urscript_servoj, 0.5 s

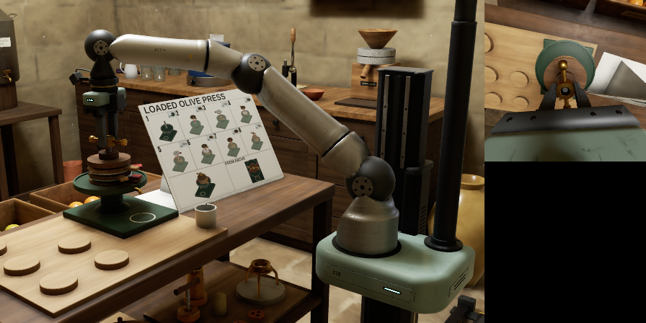R joints 82 48 58 51 140 -97 35, 371 -536 207, 0 0 -100, -97 -26 0, 34. Torso joints 409. Base. Camera 1259 577 548, -76 -59 -28, -62 79 -1
servoj([1.4234, 0.8416, 1.0149, 0.8826, 2.4482, -1.6863, 0.6093])
rq_move(177)
set_torso([0.409])
set_base([0.000, 0.000, 0.0000])

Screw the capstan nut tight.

servoj([1.4260, 0.8421, 1.0144, 0.8899, 2.4486, -1.6812, 0.6128])
rq_move(1)
set_base([0.000, 0.000, 0.0003])
